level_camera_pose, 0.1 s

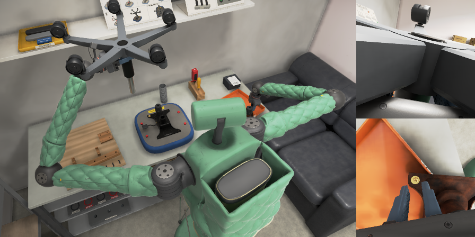R 540 1380 1354, 0 100 -1, 15 -1 -99, 22. L -234 615 960, 87 -6 49, 49 0 -87, 49. Base. Camera 2251, -2 74 67, 100 3 0
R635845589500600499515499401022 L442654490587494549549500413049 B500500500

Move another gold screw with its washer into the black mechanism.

L442653490587494549549500413040
